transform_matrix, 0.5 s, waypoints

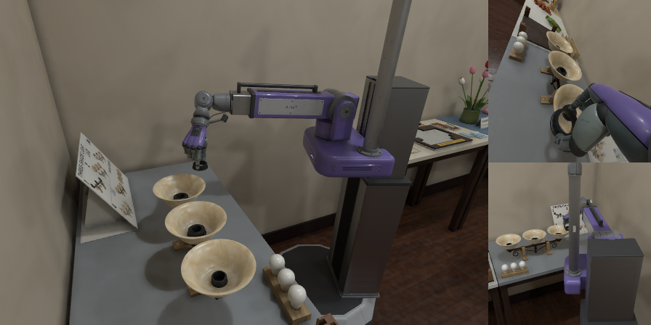R 585 190 232, 0 -1 -100, 23 97 -1, 25, tips 15 15 122, 15 76 123, 7 32 70, -7 29 64, -16 31 56. Base. Camera 447 1177 726, -2 -90 -44, -100 2 1
matrix: -0.972 0.233 -0.004 0.585 0.233 0.972 -0.005 0.190 0.003 -0.006 -1.000 0.232; gripper: 0.025; thumb: 0.015 0.015 0.122; index: 0.015 0.076 0.123; middle: 0.007 0.032 0.070; ring: -0.007 0.029 0.064; little: -0.016 0.031 0.056
base: 0.000 0.000 0.000

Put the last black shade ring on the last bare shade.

matrix: -0.999 0.032 -0.001 0.605 0.032 0.999 0.002 0.335 0.001 0.002 -1.000 0.234; gripper: 0.010; thumb: 0.016 0.034 0.118; index: 0.017 0.057 0.120; middle: 0.007 0.033 0.071; ring: -0.008 0.029 0.063; little: -0.016 0.031 0.057
